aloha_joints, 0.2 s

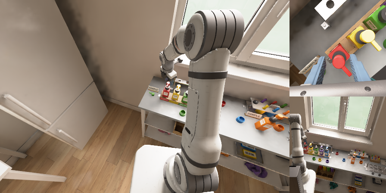R joints -12 28 106 -21 40 80, 598 59 181, 16 -20 -97, -79 -61 0, 45. Torso joints 526. Base. Camera -1 159 750, 61 7 -79, 12 -99 0
[-0.205, 0.495, 1.856, -0.365, 0.707, 1.390, 0.41, 0.526, 0.000, 0.000, 0.000]

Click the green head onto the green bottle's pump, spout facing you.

[-0.228, 0.477, 1.820, -0.283, 0.732, 1.170, 0.41, 0.526, 0.000, 0.000, 0.000]
